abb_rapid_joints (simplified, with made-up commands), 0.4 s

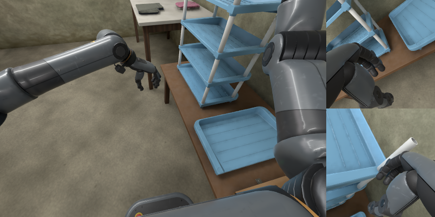R joints 85 44 10 56 -5 -113 18, 600 -518 1130, 1 0 -100, 69 -72 1, 46, tips 17 15 124, 26 78 124, 6 78 125, -13 40 67. L joints 76 47 -63 99 96 -60 -13, 577 -28 806, 0 1 -100, -22 98 1, 46, tips 17 -15 123, 26 -78 124, 6 -78 124, -15 -78 121. Torso joints 432. Base. Head -10 50. Camera 126 -14 1182, 63 -11 -77, -17 -98 0
T_ROB_R: MoveAbsJ [84.9,43.7,10.0,55.6,-5.3,-113.4,17.6], v10, fine, tool0;
T_ROB_R: g_MoveTo 46.4;
T_ROB_R: Set_thumb [16.5,15.1,123.7];
T_ROB_R: Set_index [26.4,78.0,124.2];
T_ROB_R: Set_middle [5.6,78.0,124.5];
T_ROB_R: Set_ring [-13.1,40.3,66.6];
T_ROB_L: MoveAbsJ [76.1,47.5,-63.1,99.1,95.9,-59.5,-13.4], v10, fine, tool0;
T_ROB_L: g_MoveTo 46.1;
T_ROB_L: Set_thumb [17.0,-15.3,123.4];
T_ROB_L: Set_index [26.4,-78.0,124.4];
T_ROB_L: Set_middle [5.6,-77.9,124.5];
T_ROB_L: Set_ring [-15.4,-78.2,121.1];
Set_torso [431.8];
Set_base [0.0,0.0,0.0];
Set_head [-10.0,50.0];

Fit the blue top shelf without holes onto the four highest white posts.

T_ROB_R: MoveAbsJ [80.8,46.5,9.8,55.8,-11.8,-114.6,27.0], v150, fine, tool0;
T_ROB_R: g_MoveTo 46.0;
T_ROB_R: Set_thumb [16.6,15.3,122.9];
T_ROB_R: Set_index [26.2,78.2,124.3];
T_ROB_R: Set_middle [5.6,78.1,124.5];
T_ROB_R: Set_ring [-13.1,40.3,66.7];
T_ROB_L: MoveAbsJ [77.1,40.3,-64.8,99.1,93.6,-59.1,-12.6], v200, fine, tool0;
T_ROB_L: g_MoveTo 46.4;
T_ROB_L: Set_thumb [17.4,-14.7,123.5];
T_ROB_L: Set_index [26.8,-78.3,124.5];
T_ROB_L: Set_middle [5.6,-78.2,124.5];
T_ROB_L: Set_ring [-15.1,-78.7,121.3];
